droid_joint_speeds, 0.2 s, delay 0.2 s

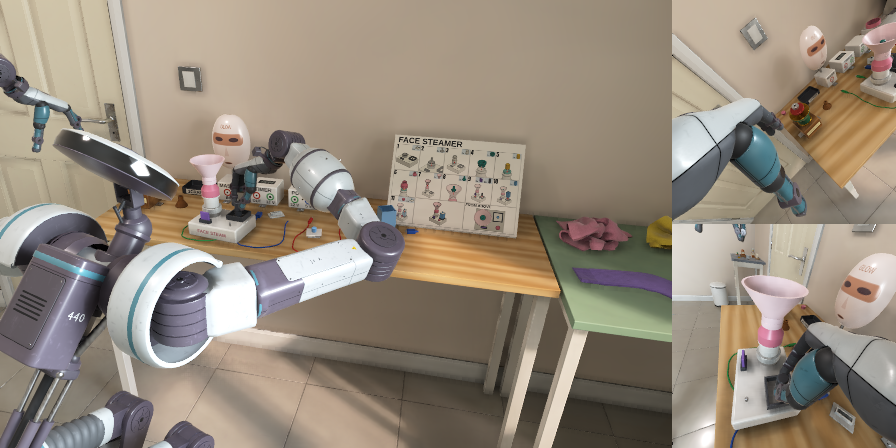R joints 130 32 -67 102 110 -72 7, 679 82 97, -34 15 -93, 33 94 3, 7, tips 22 38 153, 24 75 155, 9 56 79. L joints -33 80 132 117 102 -105 20, 447 556 275, 0 0 -100, -100 0 0, 119, tips 21 14 152, 30 -130 154, 6 -130 154. Torso joints 145. Base. Camera -417 -834 722, 79 41 -44, 47 -88 3

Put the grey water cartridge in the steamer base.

[-0.02, 0.00, -0.01, 0.01, -0.02, 0.01, -0.01, 1.00, 0.000, 0.000, 0.000, 0.000, 0.000, 0.000, 0.000, 0.000, 0.000, 0.00, 0.00, 0.00, 0.00, 0.00, 0.00, 0.00, 0.00, 0.000, 0.000, 0.000, 0.000, 0.000, 0.000, 0.000, 0.000, 0.000, 0.000, 0.000, 0.000, 0.00]
